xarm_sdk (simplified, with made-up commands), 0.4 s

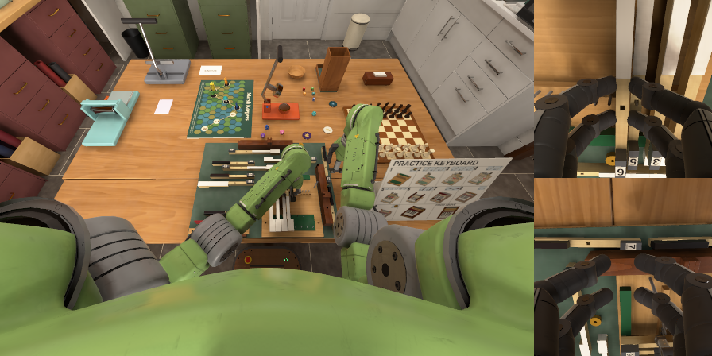R 475 -280 933, 0 0 -100, -100 0 0, 21, tips 18 -18 146, 18 18 147, -18 18 147, -18 -18 147. L 390 -87 863, 2 0 -100, -1 100 0, 7, tips 18 11 145, 18 -12 146, -18 -12 146, -18 11 146. Base. Head 0 63. Camera 96 -1 1565, 45 0 -89, 0 -100 0
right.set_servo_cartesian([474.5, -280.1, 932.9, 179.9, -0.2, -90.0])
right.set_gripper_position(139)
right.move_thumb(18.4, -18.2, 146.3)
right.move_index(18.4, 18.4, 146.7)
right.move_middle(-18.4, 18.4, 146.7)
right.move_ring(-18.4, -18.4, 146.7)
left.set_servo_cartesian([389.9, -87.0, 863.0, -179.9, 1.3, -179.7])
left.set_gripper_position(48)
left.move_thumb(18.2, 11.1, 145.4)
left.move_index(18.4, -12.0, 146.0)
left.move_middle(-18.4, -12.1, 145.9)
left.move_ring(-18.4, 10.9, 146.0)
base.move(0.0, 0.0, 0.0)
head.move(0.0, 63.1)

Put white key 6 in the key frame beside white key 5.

right.set_servo_cartesian([474.5, -280.0, 933.0, 179.9, -0.2, -90.0])
right.set_gripper_position(142)
right.move_thumb(18.4, -18.3, 146.3)
right.move_index(18.4, 18.7, 146.8)
right.move_middle(-18.4, 18.7, 146.8)
right.move_ring(-18.4, -18.7, 146.8)
left.set_servo_cartesian([389.8, -86.7, 862.6, -180.0, 1.2, -179.7])
left.set_gripper_position(77)
left.move_thumb(18.2, 13.1, 145.5)
left.move_index(18.4, -14.5, 146.6)
left.move_middle(-18.4, -14.6, 146.4)
left.move_ring(-18.4, 13.5, 146.3)
base.move(-0.1, 0.2, 0.0)
head.move(0.0, 62.9)
